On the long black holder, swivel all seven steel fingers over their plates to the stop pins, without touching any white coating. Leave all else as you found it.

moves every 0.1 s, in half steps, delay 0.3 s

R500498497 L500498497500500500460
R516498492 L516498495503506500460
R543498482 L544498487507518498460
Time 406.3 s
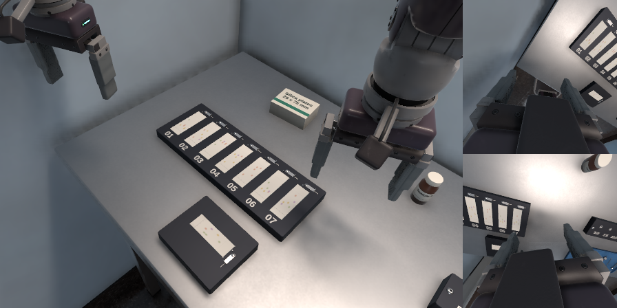C548 R545591317500600499594500467094e528479278 L442586357500600499594500466094e429476313

R563498474 L571498480508526496460
R567500472 L590500474508528496460
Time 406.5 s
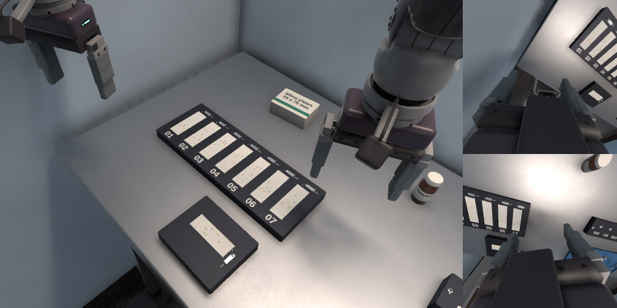C548 R546591317500600499594500467094e528479277 L443586357500600500593500465058e430475313

R566500471 L600502471509526494480
R564498473 L602502473509526494500
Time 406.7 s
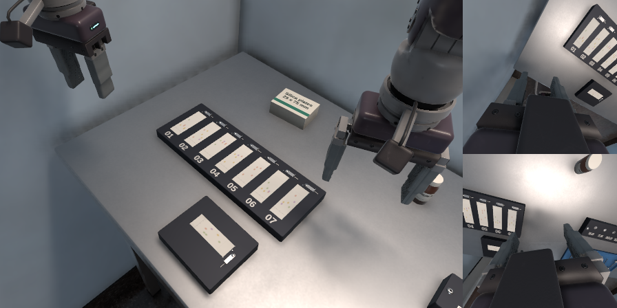C548 R552591314500600499594500467094e532479276 L450586355501600503590500456020e434475311

R565496476 L602504473509528494500
R563498474 L600506471509528494500
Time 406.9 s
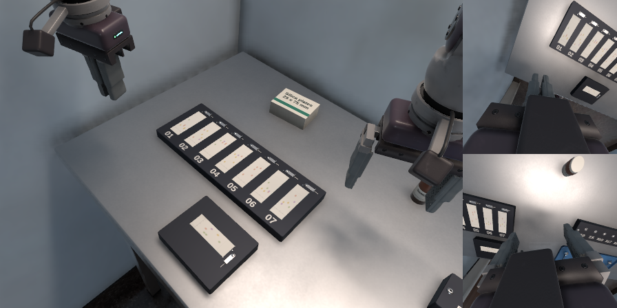C548 R559592311499600499594501467094e537480274 L461586352503600506585501447000e440475308

R547498480 L600508471509528494500
R521498488 L602508473509528494500
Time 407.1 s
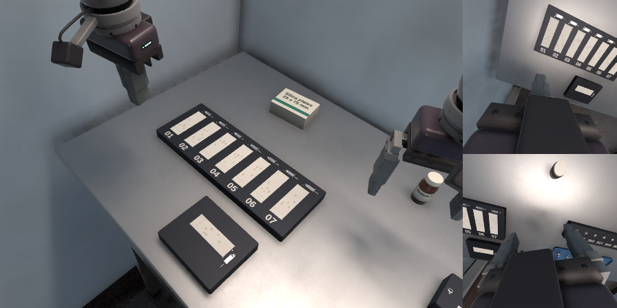C548 R567591309499600499594501467094e541481272 L472587350505600509579501439000e446476306

L599510473509528494500
L599512473509528494500
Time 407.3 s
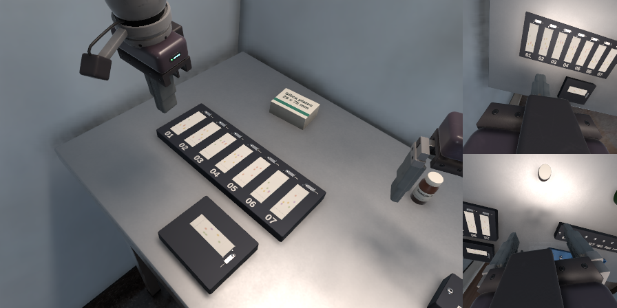C548 R572592307499600499594501467094e544482270 L483588347507599511573502431000e451478303

L599514473508526493500
L600518471508526493500
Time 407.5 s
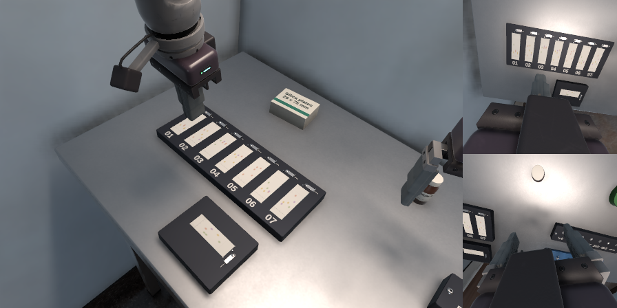C548 R573592306499600499594501467094e544482270 L494589344510599514565504424000e457480301

L599520473509528494500
L599524473509528494500
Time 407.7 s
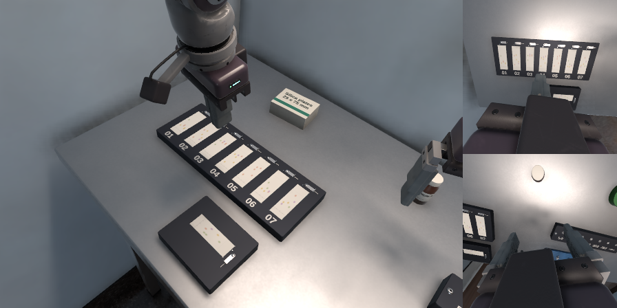C548 R573592307499600499594500467094e544482270 L504591342513598515558505418000e462484298

L596530474510528493500
L593536474510528493500
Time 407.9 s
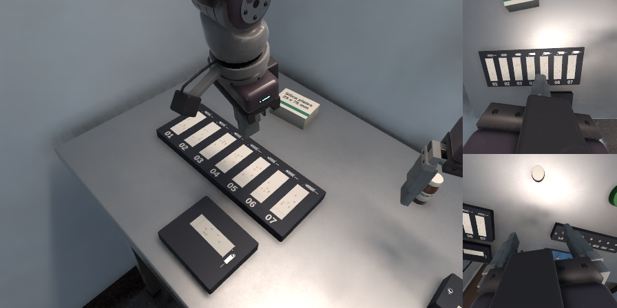C548 R573592307500600499594500467094e544482270 L515593339516597517549507413000e467489296

L584540477510528493500
L571546480509528494500
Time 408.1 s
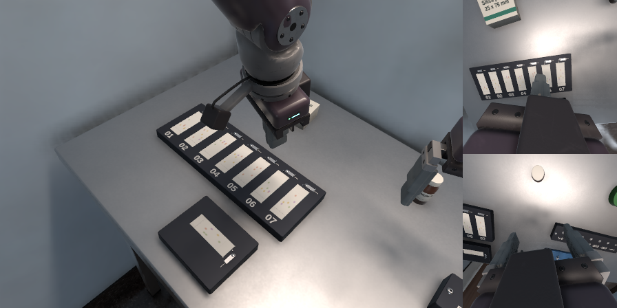C548 R573592307500600499594500467094e544482270 L526597336519596518540509409000e472495294

L553544484506520495500
L535538489
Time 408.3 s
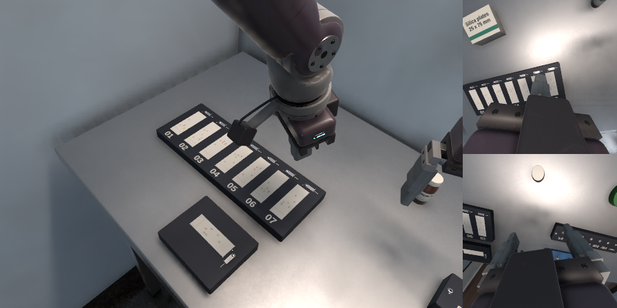C548 R573592307500600499594500467094e544482270 L535601334523595519531512406000e476503292

L518524496502502497500
hold
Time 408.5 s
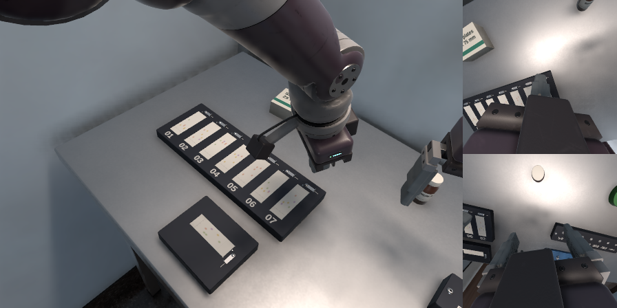C548 R573592307500600499594500467094e544482270 L541606332525595519523513404000e478511290

hold
hold
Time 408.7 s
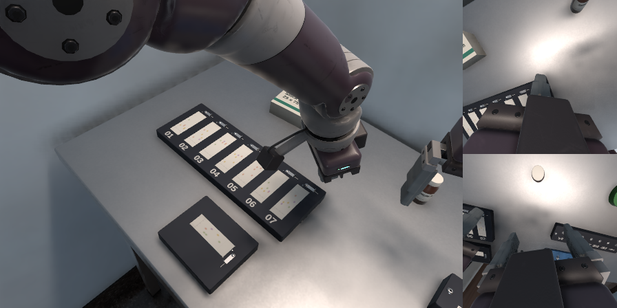C548 R573592307500600499594500467094e544482270 L544609331526595519522514403000e479516290

hold
L497498498
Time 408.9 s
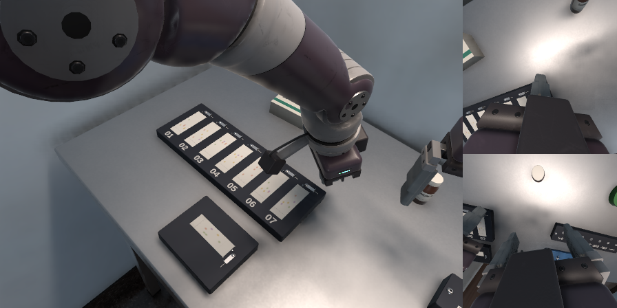C548 R573592307499600499594500467094e544482270 L544610332526594520522514404000e479517290

hold
R496496499
R496494499
hold
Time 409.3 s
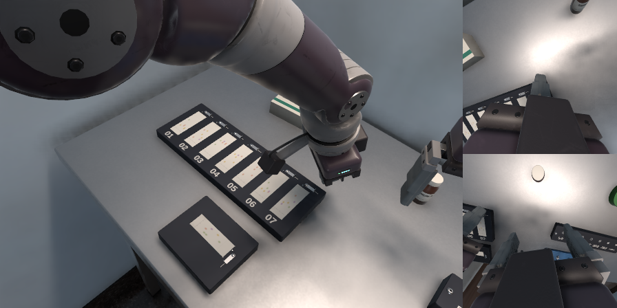C548 R573592307499600499594500467094e544482270 L544610331527594520522514404000e479516290

hold
R497498498 L497500500
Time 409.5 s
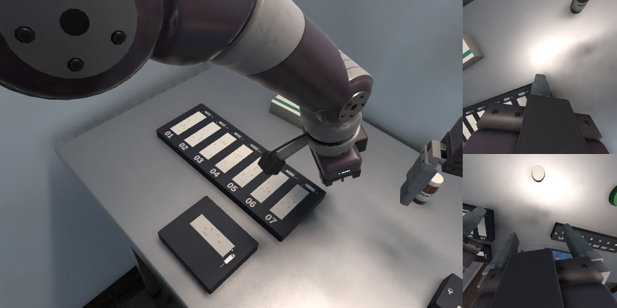C548 R573591307499600499594500467094e544482270 L544610331527594520522514404000e479516290

L496510499
L493520500
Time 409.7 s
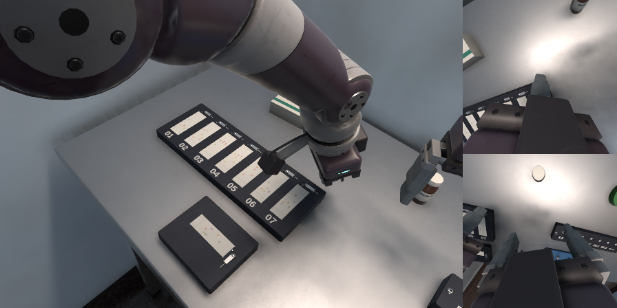C548 R573591307499600499594500467094e544482270 L544610331527594520522514404000e479516290

L493520500
L492512497
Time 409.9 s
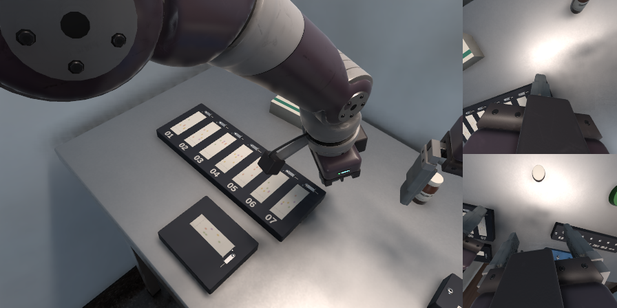C548 R573591307499600499594500467094e544482270 L544611332526594520522514404000e479518290

L488504493
L481498489
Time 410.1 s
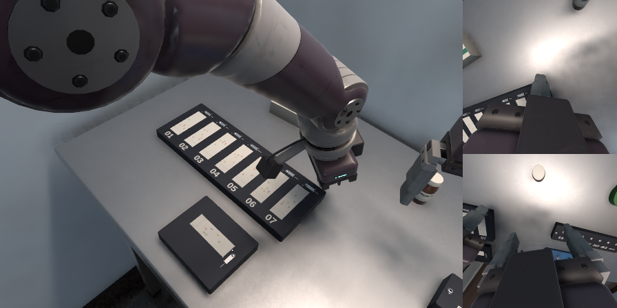C548 R573591307499600499594500467094e544482270 L543613332526594520522514404000e479520290

L479496487
L480498490
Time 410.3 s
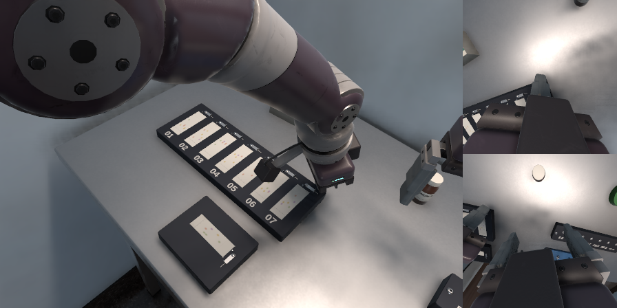C548 R573591307499600499594500467094e544482270 L542614331527594520522514404000e478519290

L478498496
L479496502
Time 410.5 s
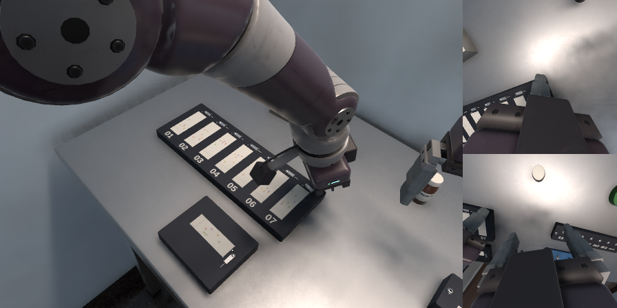C548 R573591306499600499594500467094e544482270 L541614330527594520522514404000e478516290

L480498503
L482498504
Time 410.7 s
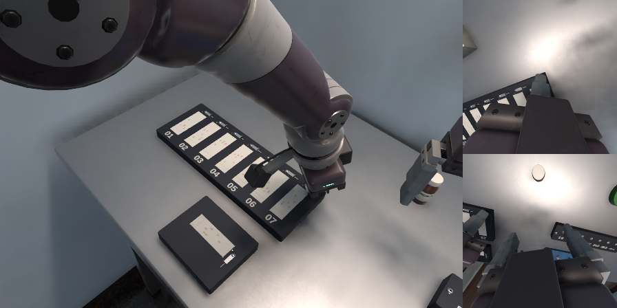C548 R573591306499600499594500467094e544482270 L539614329527594520522514404000e478514290

hold
L493498500
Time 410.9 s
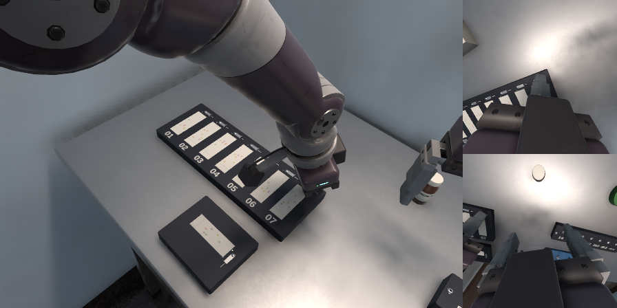C548 R573591307499600499594500467094e544482270 L537614330527594520523514404000e477513290

hold
hold
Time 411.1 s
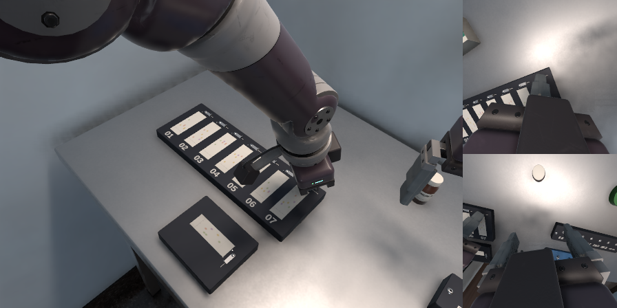C548 R573591307499600499594500467094e544482270 L536614330527594520522514404000e477512291

hold
L499494502499500502500
L502492507498502503500
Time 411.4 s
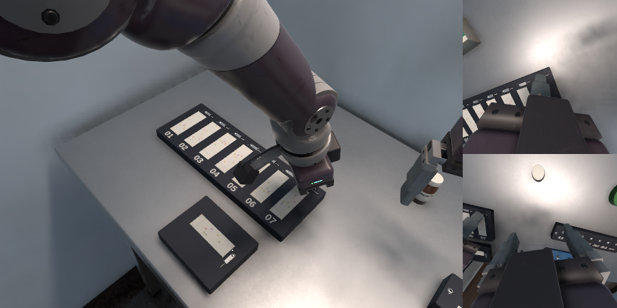C548 R573591306499600499594500467094e544482270 L536614330527594520522514404000e477512291

L498492523498502503500
L493498537499500504500
L492502539499500504500
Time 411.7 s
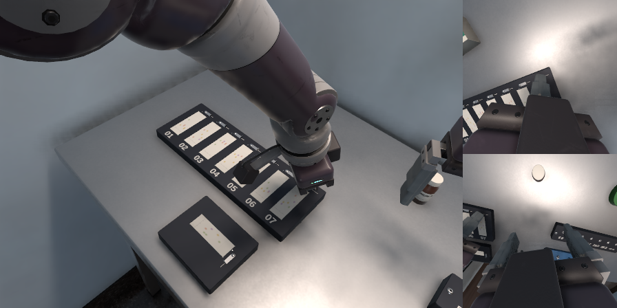C548 R573591307499600499594500467094e544482270 L536613331526595519522513403000e477513291

L492506529498500503500
L487504508
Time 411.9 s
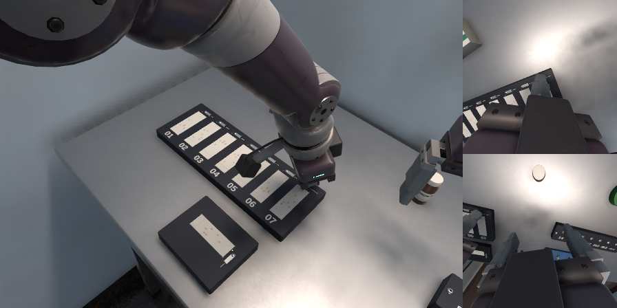C548 R573591307500600499594500467094e544482270 L536613334525595518522513403000e476515293

L483500493
L481494489
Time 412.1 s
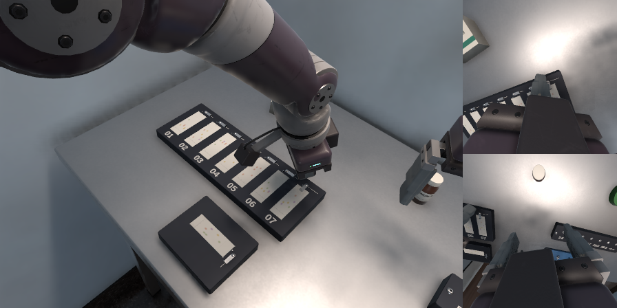C548 R573591307499600499594500467094e544482270 L535614338523596517521512403000e475519295

L480496490
L479496495
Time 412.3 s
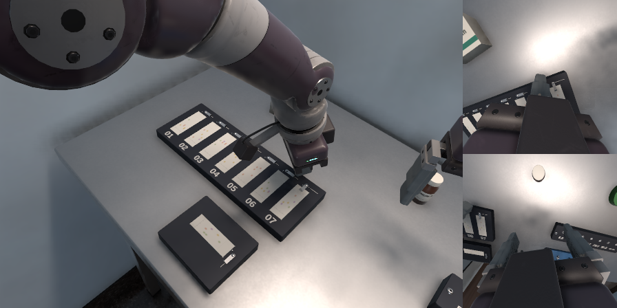C548 R573591307499600499594500467094e544482270 L534614338523596517521512403000e475517295

L480498500
L480498503
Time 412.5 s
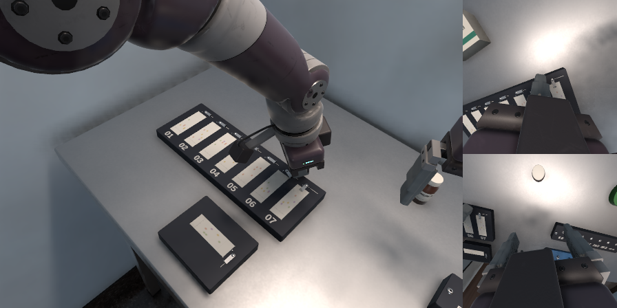C548 R573591306499600499594500467094e544482270 L533614337523596517521512403000e475515295

L484498505
L488498503
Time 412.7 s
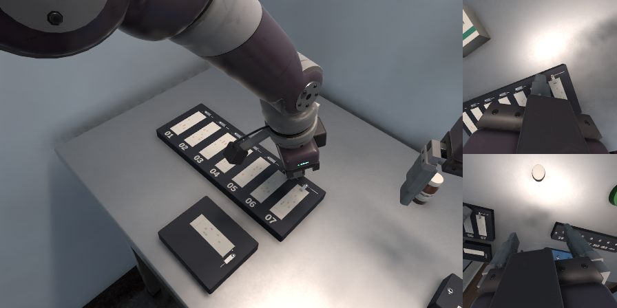C548 R573591307499600499594500467094e544482270 L531614337523596517521512403000e474513295

hold
hold
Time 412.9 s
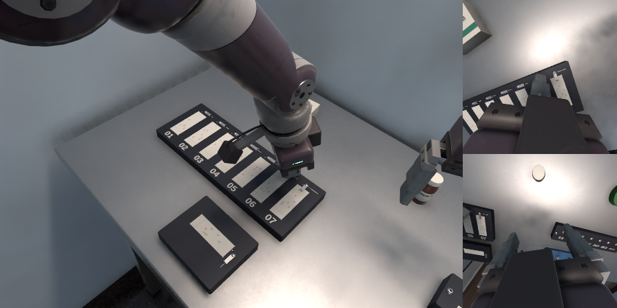C548 R573591307499600499594500467094e544482270 L529614338523596517521512403000e473512296

hold
hold
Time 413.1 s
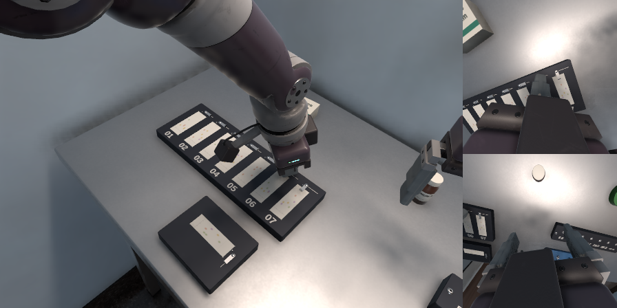C548 R573591306499600499594500467094e544482270 L529614338523596517521512403000e473512296

L498494503
L501490508
L498490523499502504500
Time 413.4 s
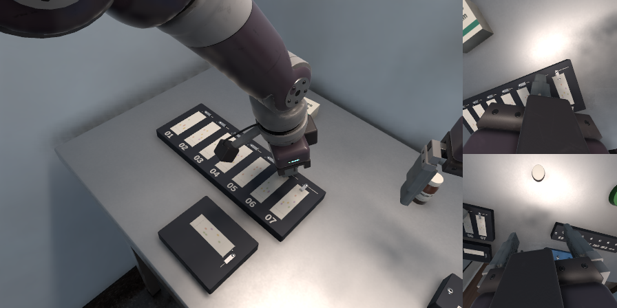C548 R573591306499600499594500467094e544482270 L529614338523596517521512403000e473512296

L495496538498502506500
L492504539
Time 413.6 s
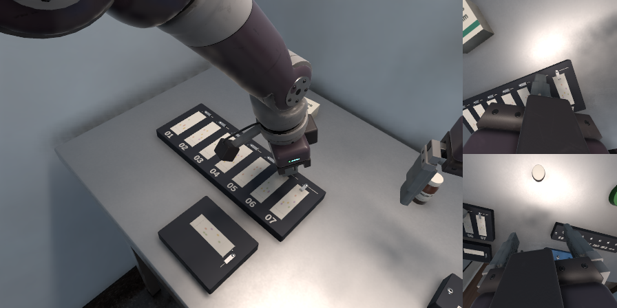C548 R573591307499600499594500467094e544482270 L529613339523596517521512403000e473512297

L490506527500500503500
L487504508
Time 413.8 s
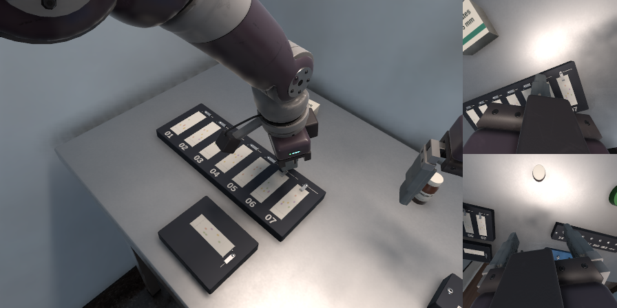C548 R573591307500600499594500467094e544482270 L528613343521597516520511403000e472516298

L483498493
L479496487
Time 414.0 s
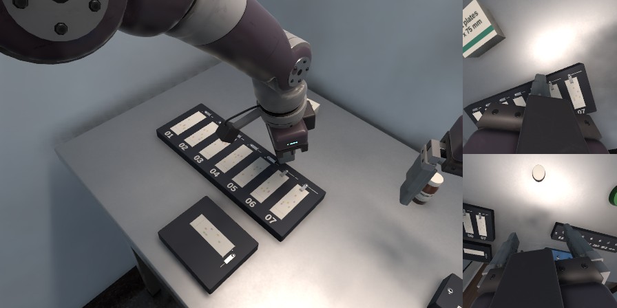C548 R573591307499600499594500467094e544482270 L528614346520597515520511403000e471519300

L477496491
L478498496
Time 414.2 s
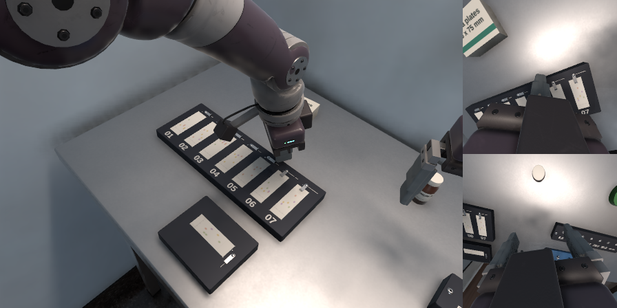C548 R573591307499600499594500467094e544482270 L526614346520597516520512403000e471518300

L480498500
L482498504
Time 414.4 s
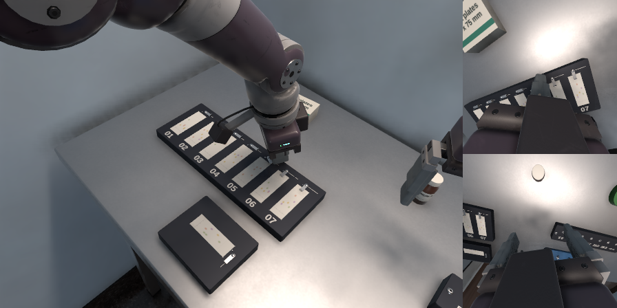C548 R573591306499600499594500467094e544482270 L524614345520597516520512403000e471515300

L482498504
hold
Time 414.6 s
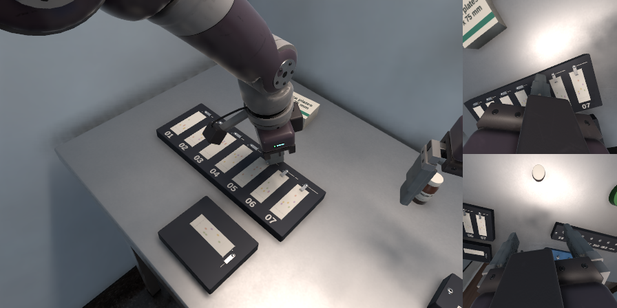C548 R573591307499600499594500467094e544482270 L522614345520597516520512403000e470513300

L493498500
hold
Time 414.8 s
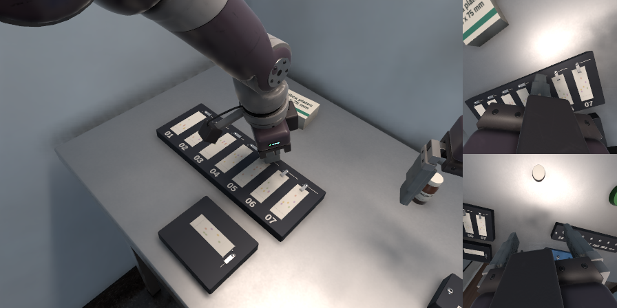C548 R573591307499600499594500467094e544482270 L521614346520597516520512403000e470513301

hold
hold
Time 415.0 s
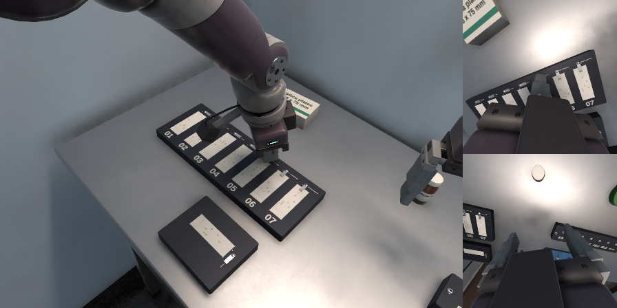C548 R573591306499600499594500467094e544482270 L521614346520597516520512403000e469512301

L499494502
L502490507
L498492523
L493496537
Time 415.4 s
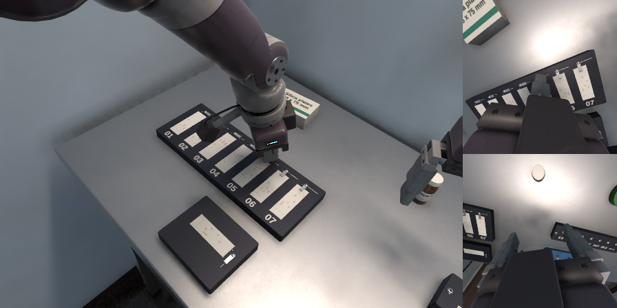C548 R573591306499600499594500467094e544482270 L521614346520597516520512403000e469513301

L490502537
L490506527
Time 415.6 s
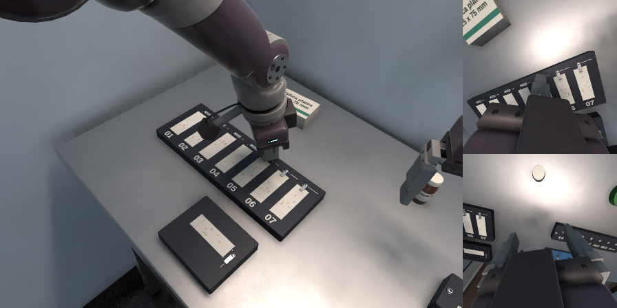C548 R573591307500600499594500467094e544482270 L521613347520597516520512403000e469514302

L487504508
L485498494
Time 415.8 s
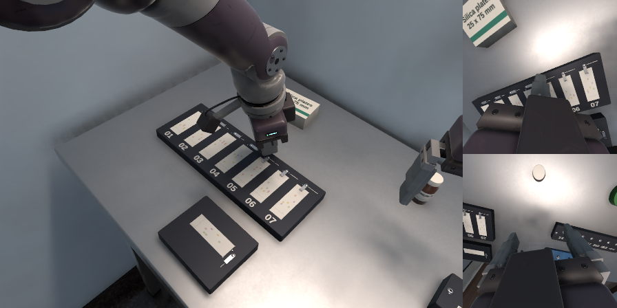C548 R573591307500600499594500467094e544482270 L520613351520597516520512403000e468517304

L481496489
L479496492
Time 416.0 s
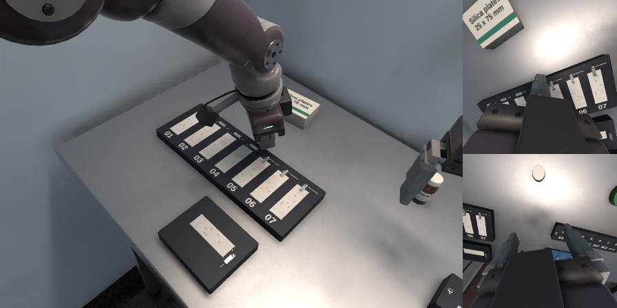C548 R573591307499600499594500467094e544482270 L520614354519597515520511403000e467518304

L479496495
L480498500
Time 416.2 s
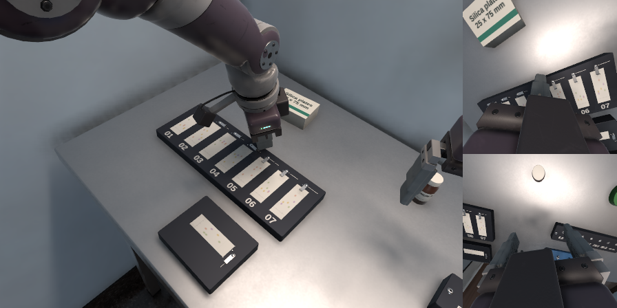C548 R573591306499600499594500467094e544482270 L518614353520597516520512403000e467516304

L480498503
L482498504
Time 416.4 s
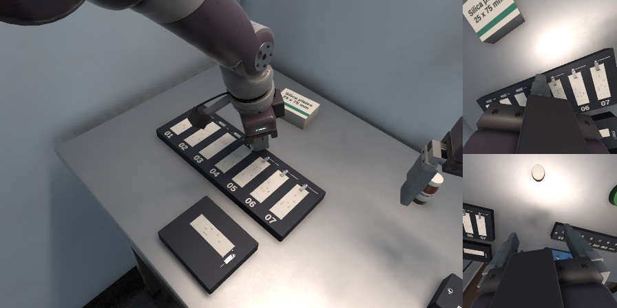C548 R573591306499600499594500467094e544482270 L516614352520597516520512403000e466513304

hold
L493498500
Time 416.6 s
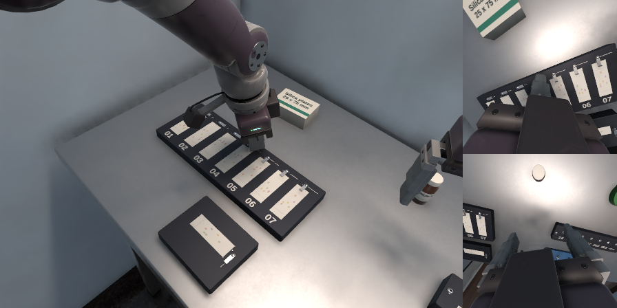C548 R573591307499600499594500467094e544482270 L514614353520597516520512403000e465513305

hold
hold
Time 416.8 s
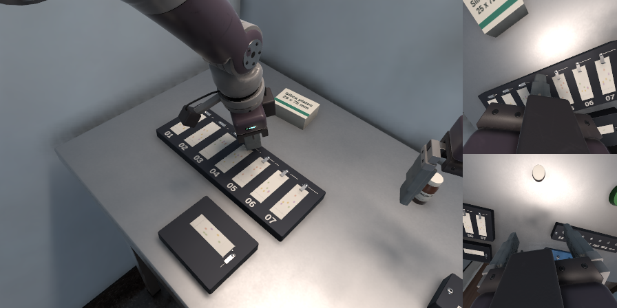C548 R573591307499600499594500467094e544482270 L513614353520597516520512403000e465512305

hold
L499494502
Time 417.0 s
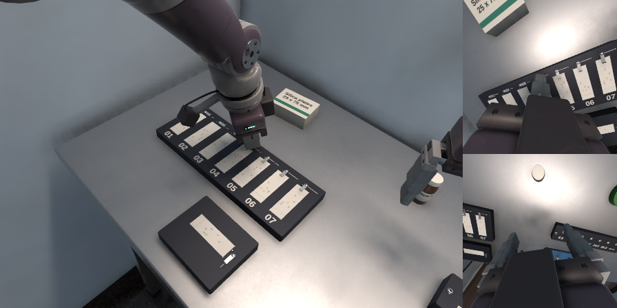C548 R573591306499600499594500467094e544482270 L513614353520597516520512403000e465512305

L502492507
L498492523
L493498537
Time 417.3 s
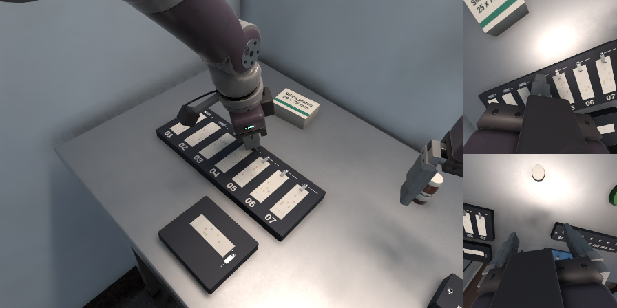C548 R573591307499600499594500467094e544482270 L513614353520597516520511403000e465512306

L492502539
L490506527
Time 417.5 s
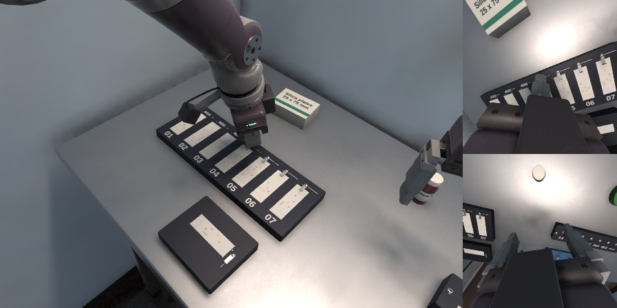C548 R573591307500600499594500467094e544482270 L513613355520597516520512403000e465514306

L487504508
L483500493
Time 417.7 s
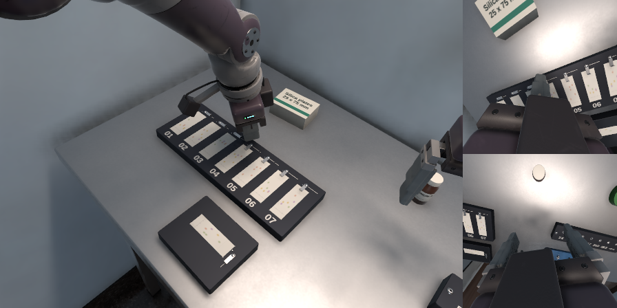C548 R573591307500600499594500467094e544482270 L513613360520597515520511403000e463518308

L481496489
L478496489
